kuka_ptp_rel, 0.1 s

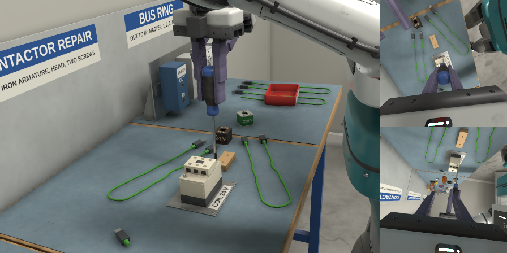R joints 103 77 -97 114 -33 50 119, 431 -145 260, 17 89 -43, -98 19 0, 55. L joints 117 13 -95 94 -64 89 -31, 393 0 216, 0 0 -100, -93 36 0, 29. Torso joints 387. Base. Camera 218 734 478, 27 -88 -40, -96 -26 -7

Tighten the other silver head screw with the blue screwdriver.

L: PTP_REL {A1 1.32, A2 -0.10, A3 -1.43, A4 0.19, A5 1.32, A6 -1.14, A7 12.16}
L: GRIP(0.0)
